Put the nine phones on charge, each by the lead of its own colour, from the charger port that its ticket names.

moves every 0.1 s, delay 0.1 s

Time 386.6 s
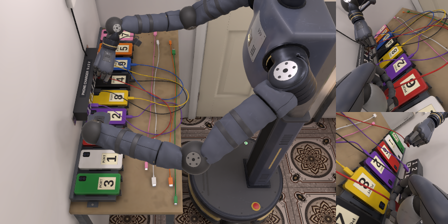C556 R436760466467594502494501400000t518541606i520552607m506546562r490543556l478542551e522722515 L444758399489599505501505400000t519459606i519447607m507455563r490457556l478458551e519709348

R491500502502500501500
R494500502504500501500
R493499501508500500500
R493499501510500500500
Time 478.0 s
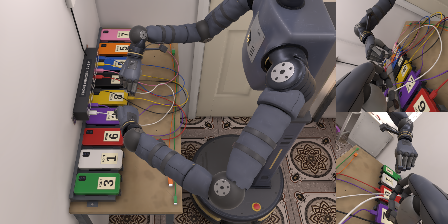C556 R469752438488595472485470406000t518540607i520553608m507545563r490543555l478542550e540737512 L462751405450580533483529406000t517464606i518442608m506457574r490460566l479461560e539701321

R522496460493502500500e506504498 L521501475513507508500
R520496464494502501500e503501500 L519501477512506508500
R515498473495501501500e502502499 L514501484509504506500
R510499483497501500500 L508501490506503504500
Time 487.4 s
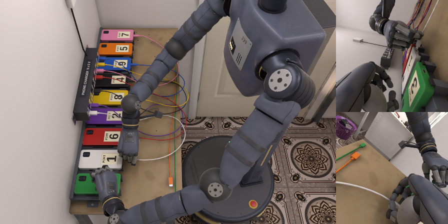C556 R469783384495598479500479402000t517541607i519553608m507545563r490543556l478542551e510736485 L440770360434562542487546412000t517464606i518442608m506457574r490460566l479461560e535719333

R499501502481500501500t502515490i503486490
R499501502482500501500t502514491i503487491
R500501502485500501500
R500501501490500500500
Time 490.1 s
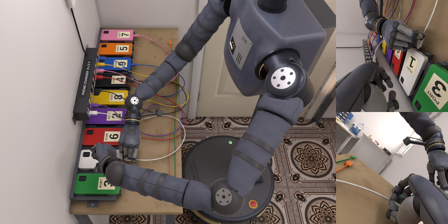C556 R469783383494583445501445417000t517540607i519553608m507545563r490543556l478542551e520742488 L440759370434575505487495401000t517464606i518442608m506457574r490460566l479461560e539705319

hold
hold
hold
hold
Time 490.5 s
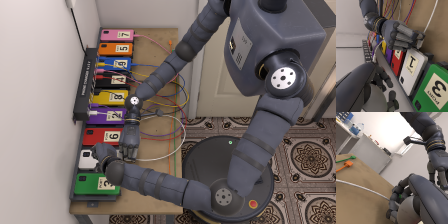C556 R469783383494583445501445417000t517541607i519553608m507545563r490543556l478542551e520742488 L440759369434575505487495401000t517464606i518442608m506457574r490460566l479461560e539705319

hold
hold
hold
hold
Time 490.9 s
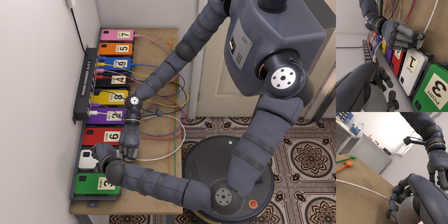C556 R469783383494583445501445417000t517541607i519553608m507545563r490543556l478542551e520742488 L440759369434575505487496401000t517464606i518442608m506457574r490460566l479461560e539705319

hold
hold
hold
hold
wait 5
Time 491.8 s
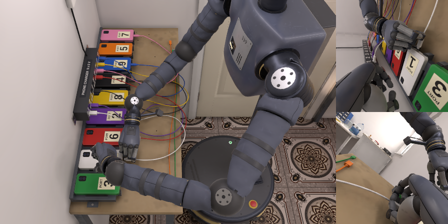C556 R469783383494583445501445417000t517541607i519553608m507545563r490543556l478542551e520742488 L440759370434575505487496401000t517464606i518442608m506457574r490460566l479461560e539705319

hold
hold
hold
hold
hold
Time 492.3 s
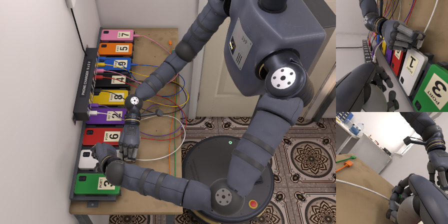C556 R469783383494583445501445417000t517541607i519553608m507545563r490543556l478542551e520742488 L440759370434575505487496401000t517464606i518442608m506457574r490460566l479461560e539705319

hold
hold
R499500500499499500500
R498500499498499500500
R497500499497500500500
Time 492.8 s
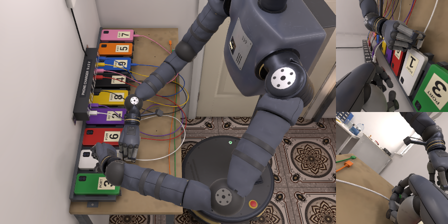C556 R469783383494583444501444417000t517541607i519553608m507545563r490543556l478542551e520742488 L440759370434575505487496401000t517464606i518442608m506457574r490460566l479461560e539705319

R497500499
R497500500499500500500
R496499500
R496499500
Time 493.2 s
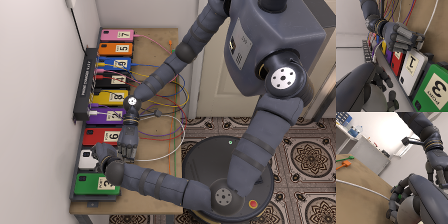C556 R468783383494581442501442419000t517541607i519553608m507545563r490543556l478542551e520742486 L440759369434575505487496401000t517464606i518442608m506457574r490460566l479461560e539705319

R495500500
R495500500t502515490i503486490
Rt503518488i504484488
Rt503520486i504482486
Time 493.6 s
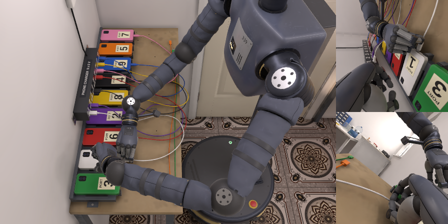C556 R467783382494581442502442419000t518541607i519553608m507545563r490543556l478542551e519742485 L440759369434575505487495401000t517464606i518442608m506457574r490460566l479461560e539705319

Rt504522483i505480484
Rt504524481i505478482
R496500501t505526479i506476480
hold
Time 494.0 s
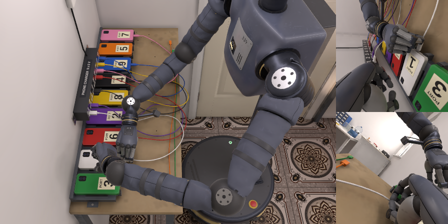C556 R467783382494581442502442419000t518541607i519553608m507545563r490543556l478542551e519742485 L440759370434575505487495401000t517464606i518442608m506457574r490460566l479461560e539705319

R495500500
R494500500
R493499500
R492499501
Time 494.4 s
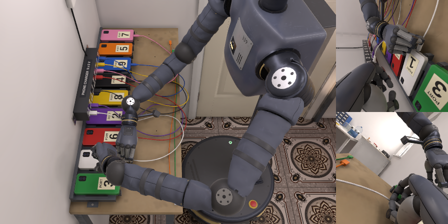C556 R467783382494581442502442419000t518541607i519553608m507545563r490543556l478542551e519741485 L440759370434575505487495401000t517464606i518442608m506457574r490460566l479461560e539705319

R491500501
R490500500
R491499500
R490499500
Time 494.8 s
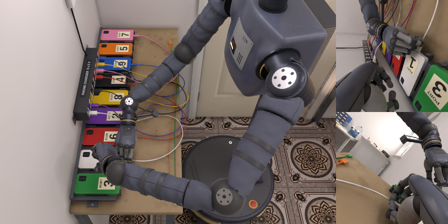C556 R466783382495581442502442419000t518541607i519552608m507545563r490543556l478542551e518741484 L440759370434575505487495401000t517464606i518442608m506457574r490460566l479461560e539705319

hold
L498502499
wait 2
R493499500i506477480
R496499501t503520485i504483486m500500502r500499502l501499501
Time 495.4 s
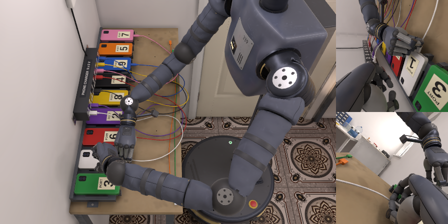C556 R466783382495581442502442419000t518541607i519552608m507545563r490543556l478542551e518741484 L440759370433574505487495401000t517464606i518442608m506457574r490460566l479461560e539705319

R499500500t501506495i501496495m500500504r500498506l501498505
R501500500t500496499i499505499m500498508
Rt500494500i499507500m499499508r500499507
R500500501t500494501i499506501l500500502
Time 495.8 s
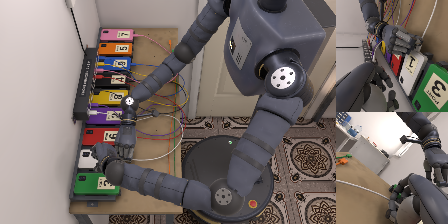C556 R466783382494581442501441419000t518540606i519554607m507544568r490541561l479540555e519742485 L440759369434575505487496401000t517464606i518442608m506457574r490460566l479461560e539705319

Rt499495501r500499503
Rt500499500i500501500m500500502l500500502
Ri500499500r500500501
hold
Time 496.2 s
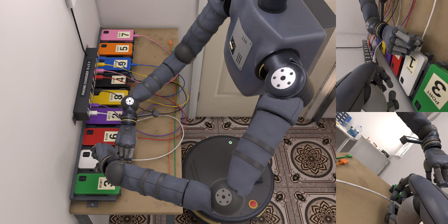C556 R466783382494581442501442419003t518534606i518560608m506543574r490540566l478540558e519741485 L440759369434575505487496401000t517464606i518442608m506457574r490460566l479461560e539705319

Rt500501500l500500501
hold
Rl501499501 L502498500500499499500
L506496500501497498500
R501499501 L512493499502493497500
R502497502 L520489498504489495500
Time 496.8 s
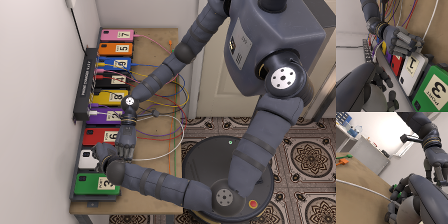C556 R466783382494581442501442419001t518535606i518559608m506543574r490540566l479539560e519741485 L441759369435576505489496401000t517464606i518442608m506457574r490460566l479461560e540704318

R504494503501500500500 L525486498505487494500e518483481
R506490504504500500500 L526484498505486493500
R508484504506500500500 L526484498505485493500
R510478503508500500500 L525486498506485492500
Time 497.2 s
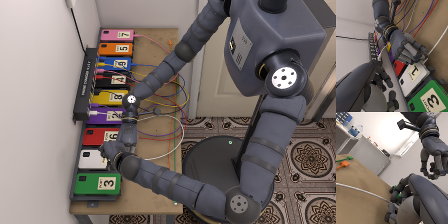C556 R468781384494583444501444417001t518535606i518559608m506543574r490540566l479539560e519742488 L451753368441581498508503400000t517464606i518442608m506457574r490460566l479461560e547697310

R512473505508501500500 L524489498506485492500
R512470509507503499500 L522493497505484493500
R510473519506506498500 L520497498505484493500
R506480531506509496500 L518500499506485492500
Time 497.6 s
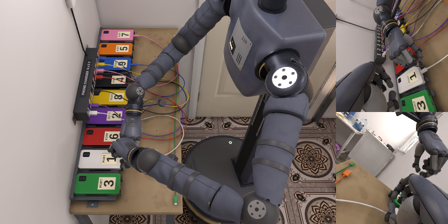C556 R472770387493588454499454411001t518535606i518559608m506543574r490540566l479539560e515739497 L462749367452587492531508405000t517464606i518442608m506457574r490460566l479461560e556692305

R502487540506512495500 L517502499506485492500
R499490544507514495500 L516502498505484492500
R498492545507514495500 L516502498505484492500
R498492545508514495500 L517502498505485493500
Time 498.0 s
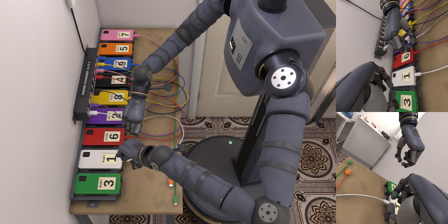C556 R473763403491593464481463409001t518535606i518559608m506543574r490540566l479539560e520739510 L470749366464593489553511416000t517464606i518442608m506457574r490460566l479461560e561692303

R498492545508514495500 L517502498505485493500
R498492545508514495500 L516503498506485492500
R498492545508514495500 L516503497506485492500
R498492545508514495500 L516503498505485493500
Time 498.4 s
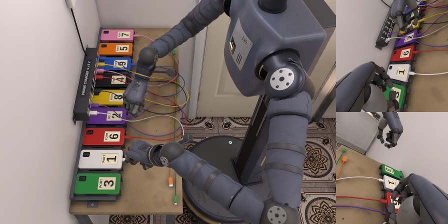C556 R473759424491597477459475412001t518535606i518559608m506543574r490540566l479539560e525737523 L478750365477597491572510432000t517464606i518442608m506457574r490460566l479461560e566692302

R498492545508514495500 L516502498505484493500
R498492545508514495500 L517502497505484493500
R498492544508514495500 L516502497505485493500
R498493543507514496500 L515503498505486493500
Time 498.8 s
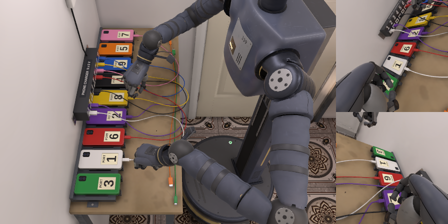C556 R472756444495599490440489421001t518535606i518559608m506543574r490540566l479539560e529733534 L486752364490599495587506452000t517464606i518442608m506457574r490460566l479461560e571692301

R498494535506511496500 L513502498504488494500
R499496524505507497500 L509501499503492496500
R499498514503504499500 L505501499501496497500
R499499506
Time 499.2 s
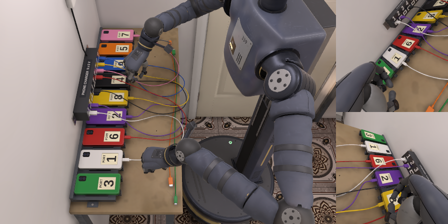C556 R471753460500600499427499432001t518535606i518559608m506543574r490540566l479539560e531727541 L492752363499600500595501468000t517464606i518442608m506457574r490460566l479461560e573692301

hold
L500500500500500500500
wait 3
R500501500
hold
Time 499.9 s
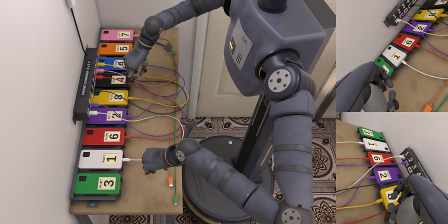C556 R471753462500600500426500433001t518535606i518559608m506543574r490540566l479539560e532727542 L492753363500600500595500469000t517464606i518442608m506457574r490460566l479461560e573692301

hold
hold
B498500495
B491500481
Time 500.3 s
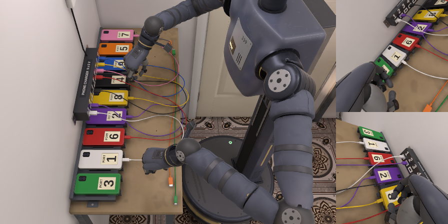C556 R471753462500600500426500433001t518535606i518559608m506543574r490540566l479539560e532727542 L492753363500600500595500469000t517464606i518442608m506457574r490460566l479461560e573692301

L500499501 B483501463
R502499502500501500500 L502498503 B476501449
R503498503 B474501446
R502499502 B476501451
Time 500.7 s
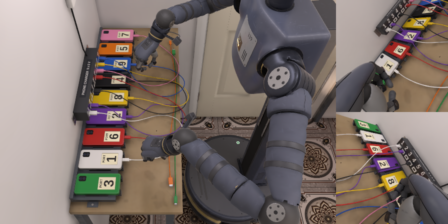C556 R482753476500600500418500443001t518535606i518559608m506543574r490540566l479539560e549727548 L492753376500600500591500458000t517464606i518442608m506457574r490460566l479461560e566692304

B483501463
B492500482
R496501497 L497502498
L497502498
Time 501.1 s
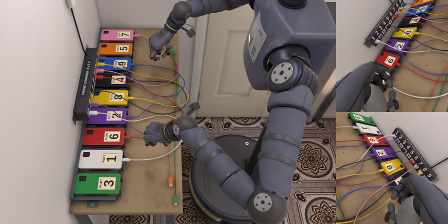C556 R493753487500600500413500450001t518535606i518559608m506543574r490540566l479539560e569727553 L493752386500600500586500450000t517464606i518442608m506457574r490460566l479461560e559692308

hold
L502499500
hold
hold
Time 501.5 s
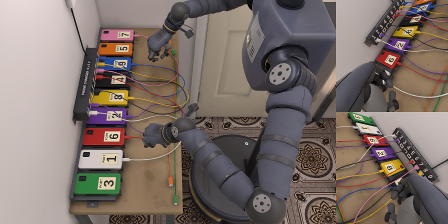C556 R492753486500600500413500450001t518535606i518559608m506543574r490540566l479539560e568727553 L493753385500600500587500450000t517464606i518442608m506457574r490460566l479461560e559692308

hold
hold
Re503508492
Re507518482
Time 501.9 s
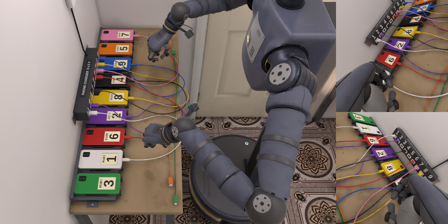C556 R492753486500600500413500450001t518535606i518559608m506543574r490540566l479539560e568727553 L493753385500600500587500450000t517464606i518442608m506457574r490460566l479461560e559692308

Re509522475
Re509522472
Re508521470
Re506516477
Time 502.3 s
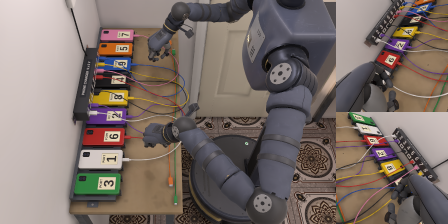C556 R492753486500600500413500450001t518535606i518559608m506543574r490540566l479539560e572736543 L493753385500600500587500450000t517464606i518442608m506457574r490460566l479461560e559692308

hold
hold
hold
hold
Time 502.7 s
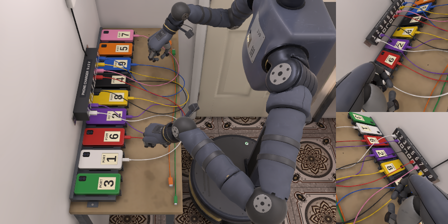C556 R492753486500600500413500450001t518535606i518559608m506543574r490540566l479539560e573740537 L493753385500600500587500450000t517464606i518442608m506457574r490460566l479461560e559692308

hold
R502501506501502500500 L503501493500497500500t500501500i500499500
R505502515501504500500 L506503485500494500500
R509504525502507501500 L511507474500490500500
R512508534503510501500 L515512465500487500500
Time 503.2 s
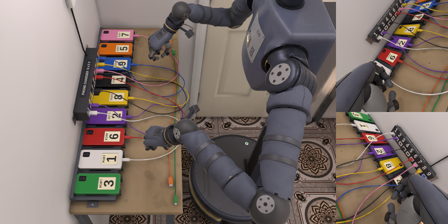C556 R493754490500600501412500453001t518535606i518559608m506543574r490540566l479539560e576739538 L494753382500600500589500454001t517465606i518441608m506457574r490460566l479461560e562690307

R514512538504512501500 L517518461500485500500
R514517539504512501500e537494505 L516523461500485500500
R512521538504512501500 L515527461500485500500
R512523538504512501500 L515530462500485500500
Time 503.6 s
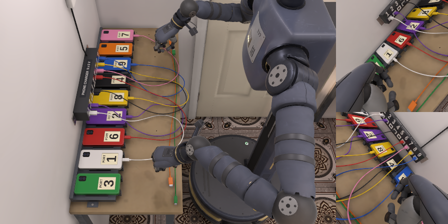C556 R499759506499600506405501468001t518535606i518559608m506543574r490540566l479539560e590736543 L501761366500600500597500474001t517465606i518441608m506457574r490460566l479461560e573682303

R512524537504511501500 L514530464500486500500
R512525537504511501500 L513527468500488500500
R511524535504510501500 L510521476500491500500
R510523532503509501500 L506514485500494500500
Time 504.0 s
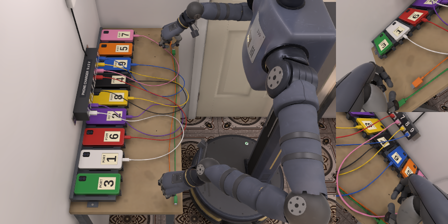C556 R504769522499599512401501485001t518535606i518559608m506543574r490540566l479539560e604734542 L507774350500600500600500495001t517465606i518441608m506457574r490460566l479461560e577679302

R508518524502507500500 L503507492499497500500
R505512515502505500500
R502505507
R501501502501501500500
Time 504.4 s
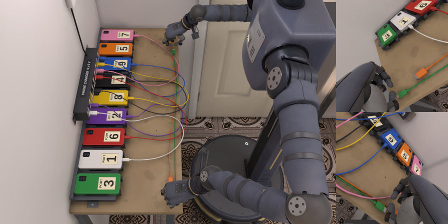C556 R508777533500599515400500496001t518535606i518559608m506543574r490540566l479539560e611733540 L508777346500600500600500500001t517465606i518441608m506457574r490460566l479461560e578679302

R500500500
hold
R499500501 L499500501
R498500508498499500500 L498500506499499500500
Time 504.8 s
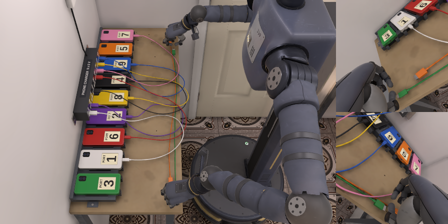C556 R508778534500599516400500497001t518535606i518559608m506543574r490540566l479539560e611733539 L508777346500600500600500500001t517465606i518441608m506457574r490460566l479461560e578679302

R496500517495499500500 L497500511498498500500
R493501529492498499500 L496500520495498500500
R492501537491497499500 L494499526493498500500
R492500533492497500500 L492499530493497500500
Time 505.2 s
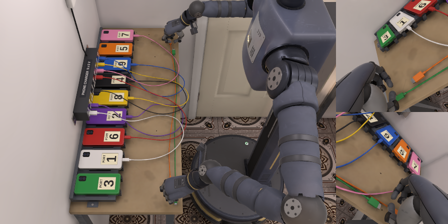C556 R506778541500600509400501495001t518535606i518559608m506543574r490540566l479539560e609729546 L507778350500600496600500502001t517465606i518441608m506457574r490460566l479461560e576684303

R494500523494498500500 L492500529493497500500
R497499511 L494500522494498499500e483526511
L496499513496498500500
L499500506498499500500
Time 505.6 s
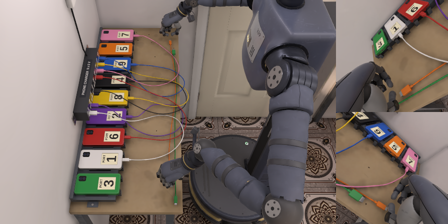C556 R504778551501600500400501492001t518535606i518559608m506543574r490540566l479539560e606723554 L504777362501599486600500506001t517465606i518441608m506457574r490460566l479461560e569697307

hold
hold
hold
hold
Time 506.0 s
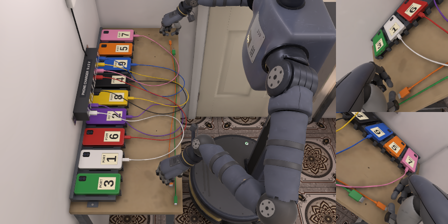C556 R504778551500600500400500492001t518535606i518559608m506543574r490540566l479539560e606723554 L504777364501599484600500507001t517465606i518441608m506457574r490460566l479461560e568699308

hold
hold
L500501499
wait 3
R501504498 L500504503
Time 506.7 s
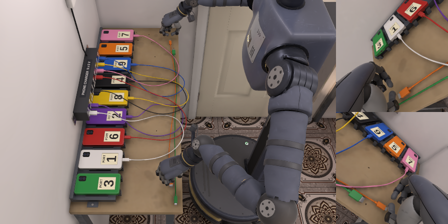C556 R504778551500600500400501492001t518535606i518559608m506543574r490540566l479539560e606723554 L504778363501599484600500507001t517465606i518441608m506457574r490460566l479461560e568699308

R501509494 L500508507
R501516490 L500514511
R502520489499499501500 L500519512
R502520491 L500520510
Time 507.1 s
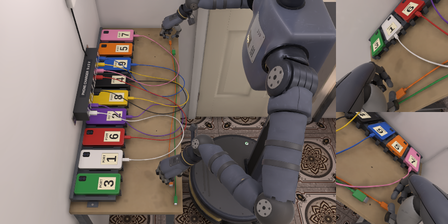C556 R504782549501600500400501492001t518535606i518559608m506543574r490540566l479539560e607725552 L504781366501599485600500507001t517465606i518441608m506457574r490460566l479461560e567703310

R501517494 L500517507
R500513497 L500513503
R500509499 L500509501
R500505500 L500505500
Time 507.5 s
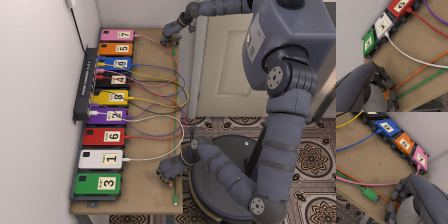C556 R504789546500600499400500491001t518535606i518559608m506543574r490540566l479539560e607727549 L504789369501599484600500507001t517465606i518441608m506457574r490460566l479461560e566709314

R501505500 L500504500
hold
hold
Rt500504501i500496501 Lt500495500i500504501
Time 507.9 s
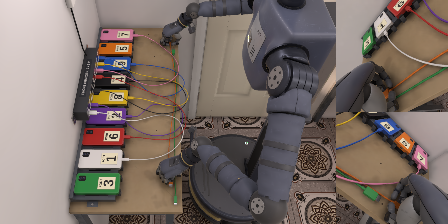C556 R504790546499600500400499491001t518535606i518559607m506543574r490540566l479539560e606728548 L504789369501599485600501507001t517465606i519441607m506457574r490460566l479461560e566710314

hold
Li500504501
Rt500502500i501496500 Li500504500
Rt500503500i501496500 Lt500498500i500504500
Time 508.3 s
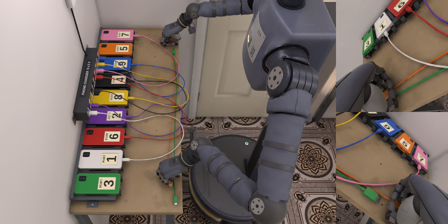C556 R504790546499600499400499491000t518539606i519556607m506543574r490540566l479539560e606728548 L503789369500599485600501507000t517461606i519444607m506457574r490460566l479461560e566710314

Ri501496500 Lt500497500i500504500
Rt500503500i500496500 Lt500496500
Rt500504500 Li501504500
Rt500500499i499500500 Lt501500499i500501500
